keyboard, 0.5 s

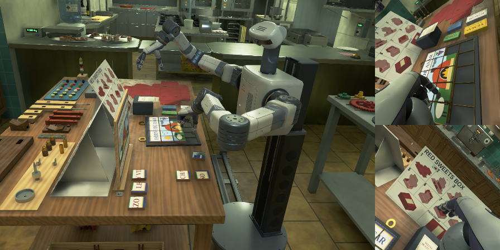R -168 388 1487, 0 100 0, -97 0 -23, 96, tips 15 -12 123, 21 106 124, 4 106 125, -13 107 122, -28 104 102. L 35 599 1233, -6 100 4, 68 7 -73, 40, tips 15 -9 124, 15 -85 126, 7 -44 74, -10 -40 66, -21 -39 59. Base. Camera 667, 3 43 90, 100 -6 0

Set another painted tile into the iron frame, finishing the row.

L> d37 f8 s98 k2 e33 l1
